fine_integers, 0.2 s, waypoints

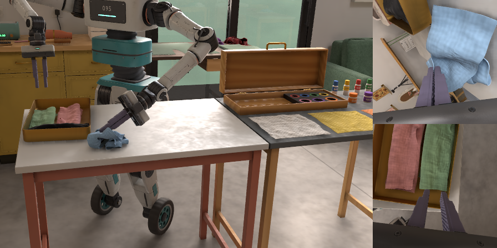R 469 -109 123, 19 21 -96, 65 -76 -4, 24. L 623 342 59, 84 -33 -42, -23 49 -84, 2. Base. Camera 1747 1252 618, -83 -43 -35, -47 88 3
46882,-10936,12330,-28058,-10195,-3773,2385,62327,34168,5883,-8517,19753,-9630,191,0,0,0

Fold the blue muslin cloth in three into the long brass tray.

46882,-10936,12730,-28041,-10182,-3650,2385,62233,34344,6483,-9005,19821,-9713,101,-2,0,4
